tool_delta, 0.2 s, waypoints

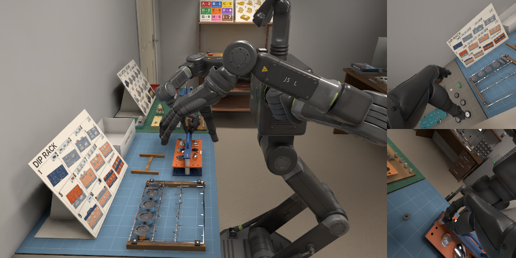R -20 580 1260, 0 100 0, 97 0 23, 9, tips 9 34 125, 28 54 125, 11 62 125, -10 42 62, -22 40 55. L -7 317 648, 0 100 0, 100 0 -4, 96, tips 15 12 123, 21 -106 124, 4 -106 125, -13 -107 122, -28 -104 102. Base. Camera 687, 0 42 91, 100 0 0

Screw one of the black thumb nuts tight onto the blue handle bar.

R500500499500501501491t506509498i497497499m498493498r500500500l500500499 L500500500500500500500 B500500500
